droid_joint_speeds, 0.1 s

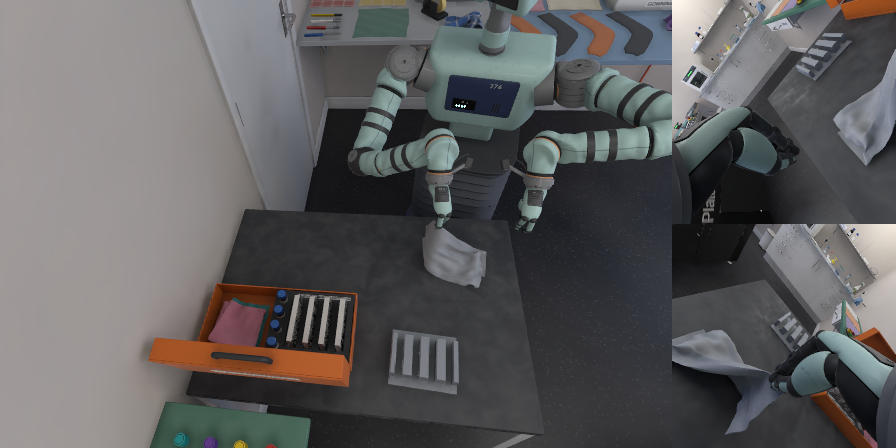R joints 57 22 -34 116 79 -135 97, 475 -30 167, 0 0 -100, 96 27 0, 0, tips 10 35 104, 17 36 103, 4 45 106. L joints 97 70 -89 137 83 -96 132, 433 167 164, 0 0 -100, -99 -14 0, 0, tips 11 -36 103, 19 -41 105, 3 -41 105. Torso joints 244. Base. Camera 1118 -35 1010, -54 -25 -80, -32 94 -8

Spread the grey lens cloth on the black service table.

[0.00, 0.00, 0.00, 0.00, 0.00, 0.00, 0.00, 1.00, 0.000, 0.000, 0.000, 0.000, 0.000, 0.000, 0.000, 0.000, 0.000, -0.11, -0.16, -0.11, 0.12, -0.37, -0.21, 0.40, 1.00, 0.000, 0.051, 0.015, 0.005, -0.036, 0.009, -0.002, -0.056, 0.008, 0.000, 0.000, 0.000, 0.00]
